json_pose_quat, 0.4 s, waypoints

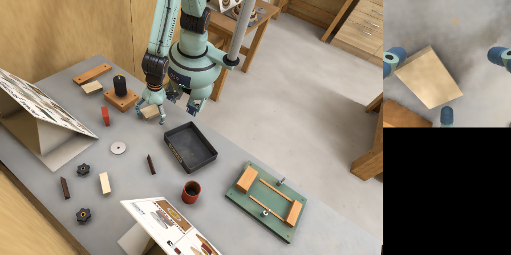R 399 85 887, 1 0 -100, 99 15 1, 102, tips 0 -59 147, 51 29 147, -51 29 147. Base. Camera 917 461 1609, -59 -22 -77, -51 84 16
{"arm": {"position": [0.399, 0.085, 0.887], "rotation": [0.003, 0.650, 0.760, 0.002], "gripper": 0.102, "thumb": [0.000, -0.059, 0.147], "index": [0.051, 0.029, 0.147], "middle": [-0.051, 0.029, 0.147]}, "base": [0.000, 0.000, 0.000]}

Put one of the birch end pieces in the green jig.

{"arm": {"position": [0.399, 0.085, 0.876], "rotation": [0.003, 0.650, 0.760, 0.001], "index": [0.051, 0.030, 0.147], "middle": [-0.051, 0.030, 0.147]}}
